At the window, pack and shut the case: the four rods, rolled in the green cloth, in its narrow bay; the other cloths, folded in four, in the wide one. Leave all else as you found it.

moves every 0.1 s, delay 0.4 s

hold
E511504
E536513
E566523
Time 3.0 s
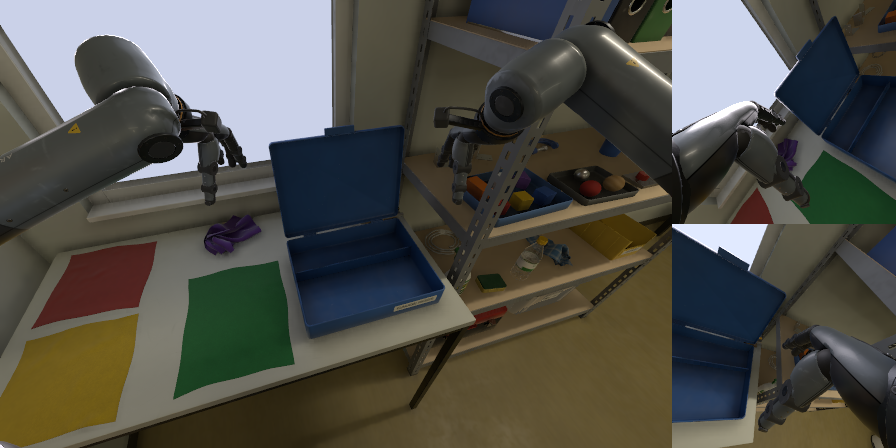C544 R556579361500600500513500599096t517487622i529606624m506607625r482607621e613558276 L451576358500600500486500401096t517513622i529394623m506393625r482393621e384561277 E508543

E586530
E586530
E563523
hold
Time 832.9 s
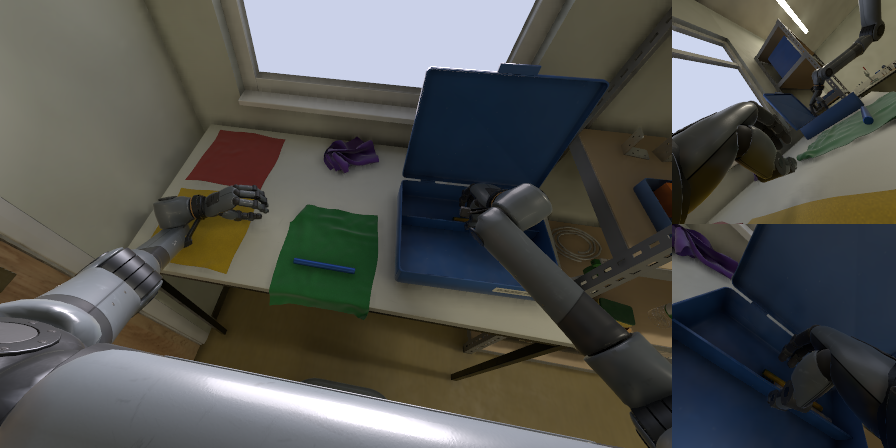C557 R587654356501600507514493599048t516515624i526579624m506579625r487540567e606604242 L451657363579559514442581489022t517472624i525434625m506434625r486434621e420604289 E510556

R508498502t500506500i499495500m500494500
R515497504t500511500i499489500m500489500
R518497505499501501500t500512500i499488500m500488500
R517498505t500508500i499492500
R518498505499500500500t501504499i500499500m500498499r500500499
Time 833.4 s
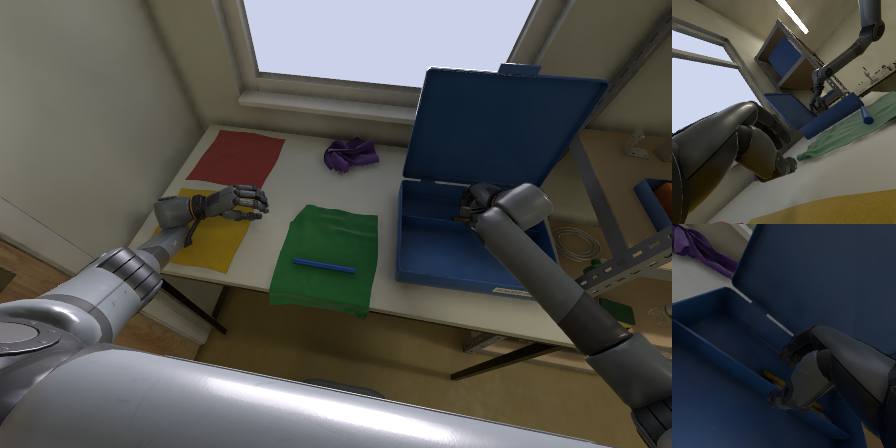C557 R587654356501600506514494599048t516515624i526579624m506579625r487540567e606604242 L451657363579559514442581489022t517472624i525434625m506434625r486434621e420604289 E510556

R517499506499500500500t501500500i500499500m500498500r500501500
R516501507498500500500m500499500r500501500
R515504507t500503500i500497500m500497500r500500499
R512507506499500500500t500501500i500498500m500498500r500499500
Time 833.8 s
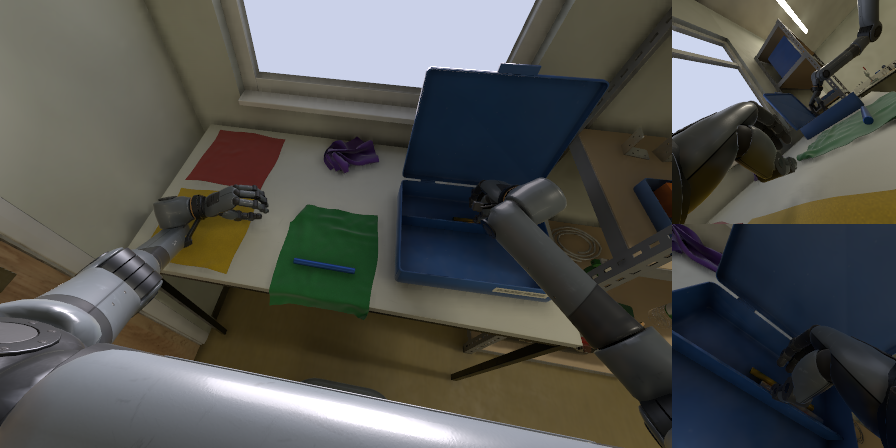C557 R594653358500600505515495599025t516526624i525567625m506567625r487540567e608602243 L451657363579559514442581489022t517472624i525434625m506434625r486434621e420604289 E510556

R509509504t500502500i500499500
R506507503t500506499i500497499m500497499r500500499
R504505503499500500500t500501500i500499500m500499500r500500501
Rt500504499i500498499m500498499r500500499
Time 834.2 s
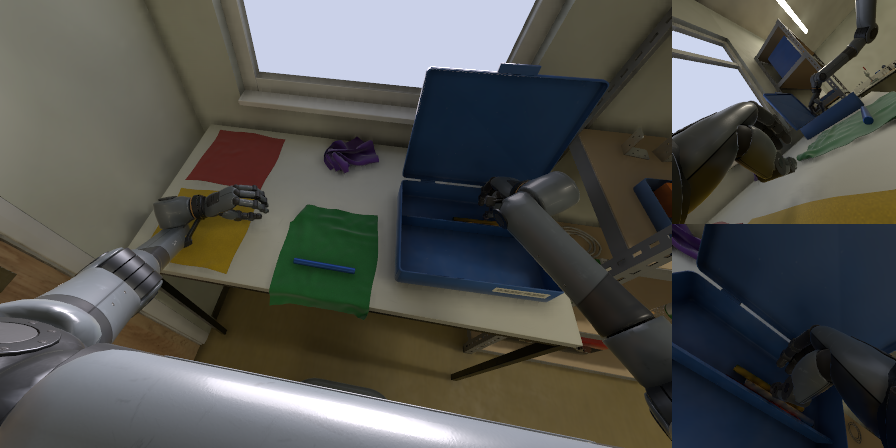C557 R600653361500600503515497599023t517526624i525567625m506566625r487541567e609599246 L451657363579559514442581489022t517472624i525434625m506434625r486434621e420604289 E510556

Rt500498501i500500501m500501501r500500501
hold
hold
hold
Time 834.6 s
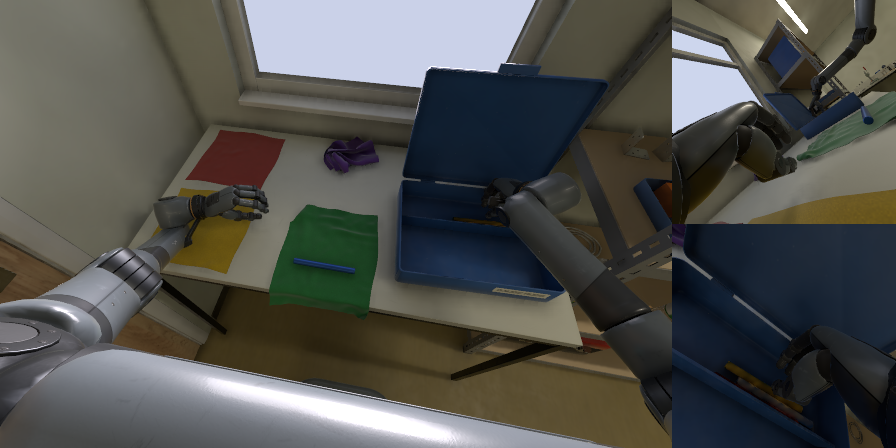C557 R604657363500600502515498599015t517531623i525564624m506563624r487540566e608599249 L451657363579559514442581489022t517472624i525434625m506434625r486434621e420604289 E510556

hold
R500502500
R500505499501500500500
R500507499
